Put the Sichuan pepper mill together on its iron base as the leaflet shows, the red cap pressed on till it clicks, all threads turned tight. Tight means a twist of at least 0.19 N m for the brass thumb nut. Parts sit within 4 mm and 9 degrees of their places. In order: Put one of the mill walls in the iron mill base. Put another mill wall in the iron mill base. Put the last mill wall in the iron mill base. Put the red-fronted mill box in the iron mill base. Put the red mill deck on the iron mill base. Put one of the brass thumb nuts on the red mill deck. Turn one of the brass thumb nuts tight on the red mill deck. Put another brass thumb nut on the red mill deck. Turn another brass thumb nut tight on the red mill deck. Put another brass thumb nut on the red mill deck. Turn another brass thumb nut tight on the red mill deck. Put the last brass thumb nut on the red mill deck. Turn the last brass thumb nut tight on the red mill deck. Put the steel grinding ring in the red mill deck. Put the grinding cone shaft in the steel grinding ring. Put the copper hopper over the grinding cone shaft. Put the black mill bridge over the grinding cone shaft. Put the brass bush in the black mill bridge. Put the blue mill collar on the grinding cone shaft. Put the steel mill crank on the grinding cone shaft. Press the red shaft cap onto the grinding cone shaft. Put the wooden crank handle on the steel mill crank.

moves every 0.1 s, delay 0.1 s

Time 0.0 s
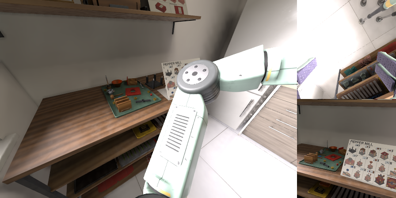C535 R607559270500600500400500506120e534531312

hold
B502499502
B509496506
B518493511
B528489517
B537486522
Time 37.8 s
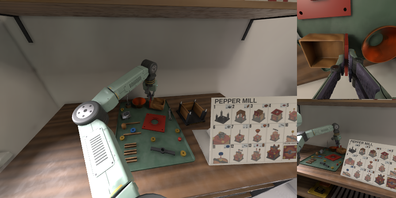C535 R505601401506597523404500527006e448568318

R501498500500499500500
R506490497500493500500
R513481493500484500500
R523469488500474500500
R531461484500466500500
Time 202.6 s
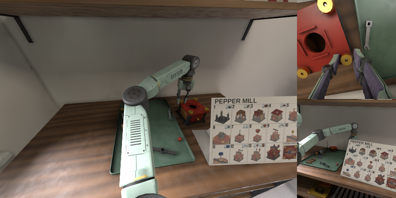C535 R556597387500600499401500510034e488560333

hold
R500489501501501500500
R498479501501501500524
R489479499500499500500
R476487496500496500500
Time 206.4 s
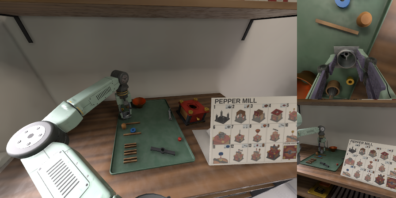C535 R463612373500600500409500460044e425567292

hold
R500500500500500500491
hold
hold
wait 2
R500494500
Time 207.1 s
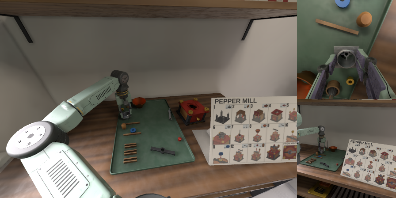C535 R463612373500600500409500460044e425567292

R502487500
R513480501500501500500
R527477501
R544478502500502500500
R557481503500503500500
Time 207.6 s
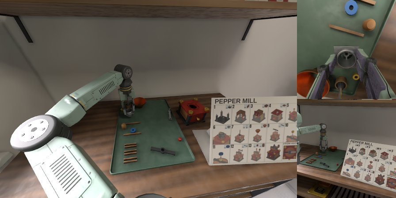C535 R471604373500600500408500460044e428563295

R563483503500504500500
R564482502500503500500
R563482502500503500500
R562483502500503499500
R564483502500503499500
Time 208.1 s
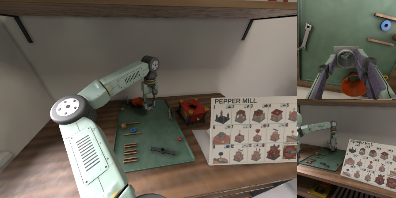C535 R505595375499600500406499466044e443556310

R564483503501503500500
R565483503501504500500
R564483503
R565486502500503499500
R565490502500504499500
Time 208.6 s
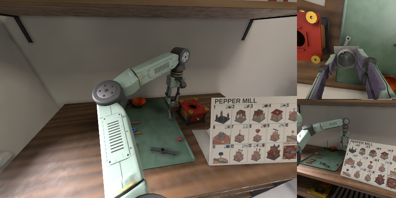C535 R540586376499600500404499472044e468550323

R563497503501503500500
R558502503501502500500
R545507502501502499500
R531509501501502499500
R514506501
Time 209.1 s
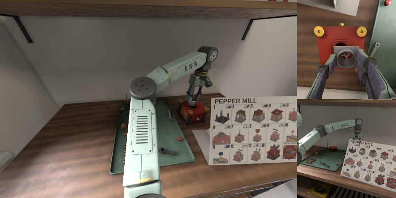C535 R570587377499600500403499477044e496549330

R504502501
hold
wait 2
R500500499
R500501499
R500503500
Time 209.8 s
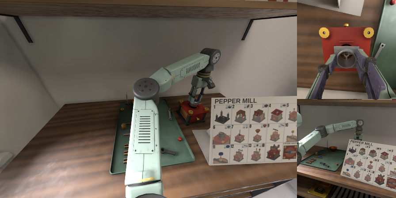C535 R573588377500600500403500477044e499550331

R500504500
R500505500
R500505500
R500505500
R500504499
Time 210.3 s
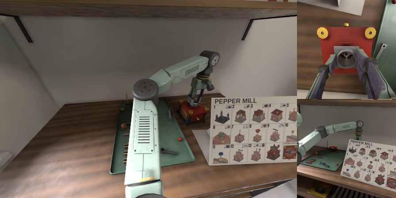C535 R573591377500600500403500477044e498552331

R500504499
R500504500
R500505500
R500505500
R500504500
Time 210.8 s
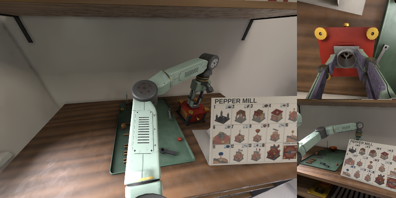C535 R573594377500600500403500477044e497553332

R500504500
R500505500
R500504500
R499502500
hold
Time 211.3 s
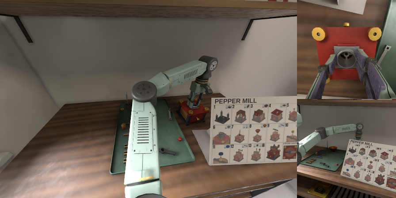C535 R573596377500600500403500477044e497554332

hold
hold
R500499500
hold
hold
hold
R500500500500500500512
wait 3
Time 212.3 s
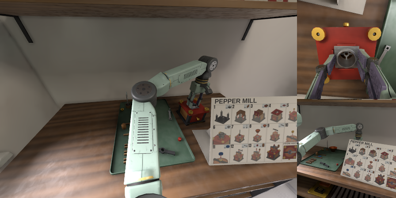C535 R573596377500600500403500477053e497554332

hold
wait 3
R500491500
R498482501500499500468
R490479502500495500500
R478483504500490500500
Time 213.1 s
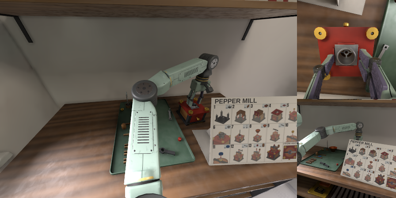C535 R572593377500600500403500477055e497553331

R461489509500484500500
R449494512500480500500
R443497513500479500500
R442497513499479500500
R440497513499478500500
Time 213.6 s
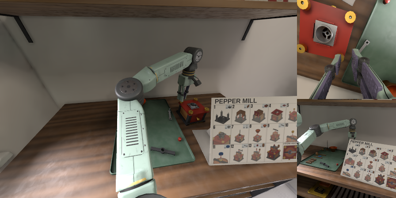C535 R551587382500600501414500449024e482549328

R439497513500477500500
R440497513500478501500
R441497513500479501500
R441498513500478500500
R440498513500478500500
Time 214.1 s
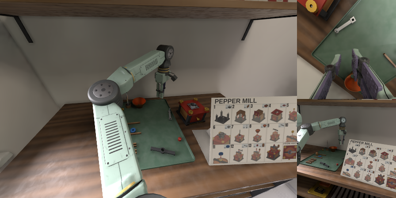C535 R518585389500600500442500418024e464548321

R441497513500478501500
R439497514500478501500
R441497513500478500500
R440497513500478500500
R443497513500480501500
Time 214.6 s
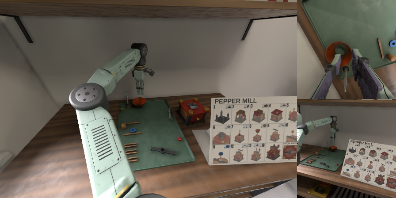C535 R485584396501600500481500402024e454549315

R447497512500481501500
R459498509500485501500
R473499506500490501500
R486500504501494501500
hold
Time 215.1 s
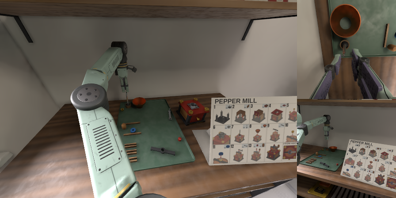C535 R460582402501600499512499401024e455549316

hold
hold
hold
R501509502
R502519503
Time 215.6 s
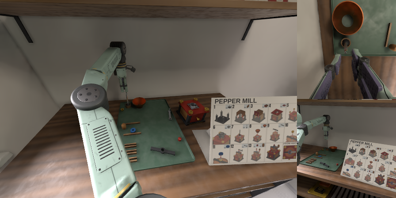C535 R459583402500600500514500401024e455549316

R501522502
R500516501
R500508500
hold
hold
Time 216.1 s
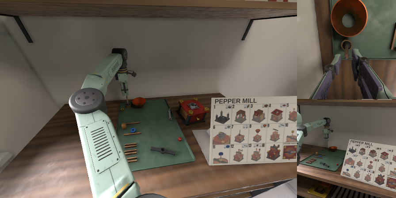C535 R460591403500600500514500401024e452553316

hold
R500500500500500500476
hold
hold
hold
hold
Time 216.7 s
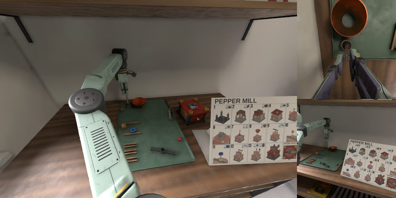C535 R460591403500600500514500401010e452553316

hold
hold
hold
hold
hold
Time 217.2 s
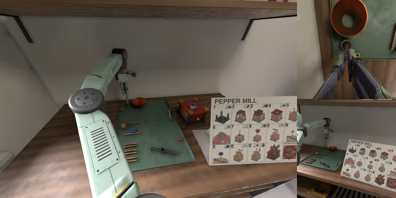C535 R460591403500600500514500401006e452553316

hold
hold
R500485500
R500470500
R504465499
R509469498
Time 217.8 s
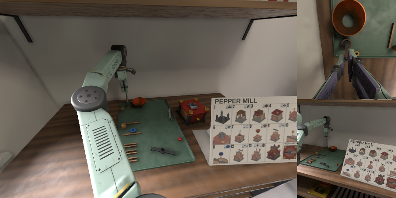C535 R460585403500600500514500401006e455550317

R524478495500499500500
R539486491
R552491487500499500500
R559492486500498500500
R562492486
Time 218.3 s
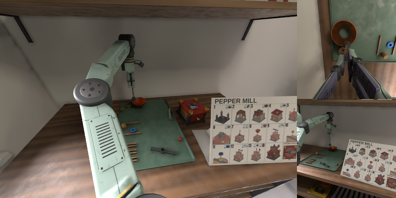C535 R476574399500600501515501401006e459545316

R562492485499499499500
R563492485499498499500e519489504
R563492485
R564492485500499500500
R562492485500499500500
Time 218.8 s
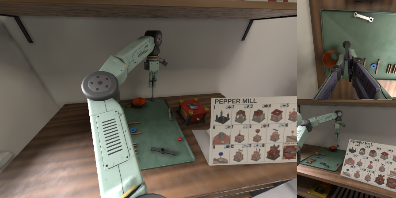C535 R510570391500600500518500402006e467539318

R563492485500498499500
R564492485
R564492485500499500500
R562492486500498500500
R559493487
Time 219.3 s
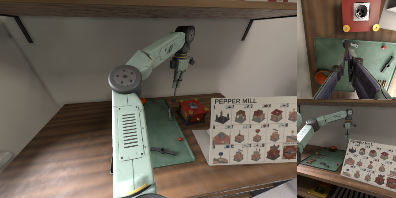C535 R544566383499600500521500402006e486536322

R556495487501499499500
R543499489
R530502493500499500500
R515502497
R505501499
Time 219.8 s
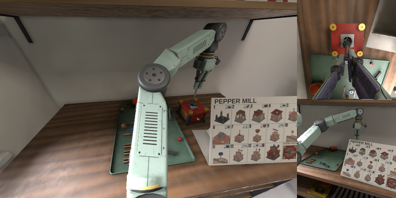C535 R570565377499600500523500403006e505536324

hold
hold
R500500500
R500501500
R500503500
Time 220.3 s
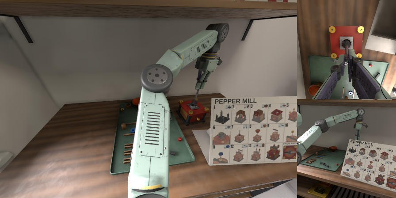C535 R571565377499600500523500403006e506537324

R500504500
R500505500
R500505501
R500505501
R500505500
